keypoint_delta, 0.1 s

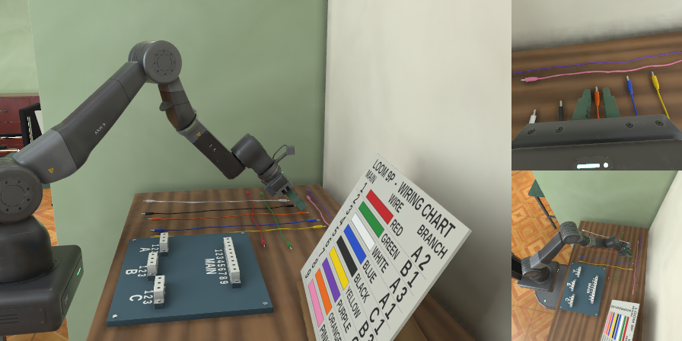R 127 446 1327, 67 74 7, 10 -1 -99, 20. Base. Camera 479, 0 25 97, 100 1 0

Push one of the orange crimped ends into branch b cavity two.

R499512499501500500501500500 B500500500
